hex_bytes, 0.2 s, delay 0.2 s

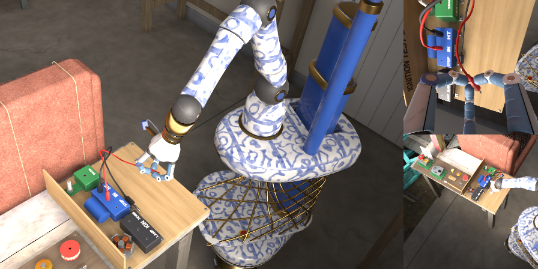R -40 955 804, -32 94 -9, 89 33 32, 11, tips 0 -13 131, 13 7 132, -12 4 131. Camera 1787, 8 70 71, 99 -11 0

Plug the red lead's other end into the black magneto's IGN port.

6D073D8439968897F9FFF80080F7F37E77F37F381D7F27EB
